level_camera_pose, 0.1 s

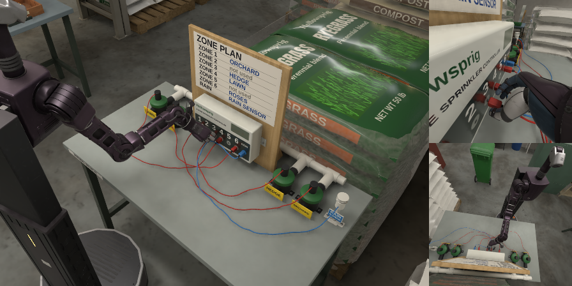R -21 1111 1189, 34 82 46, 75 6 -66, 27, tips 13 19 105, 20 59 105, 6 59 105, -9 34 55, -18 33 50. Base. Camera 1232, 0 70 72, 100 0 0
R495778547534582546575506434027t500500500i500500500m500500500r500500500l500500500 B500500500

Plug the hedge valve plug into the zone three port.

R495780547534582546575506434028i500501501m500501501r500499500
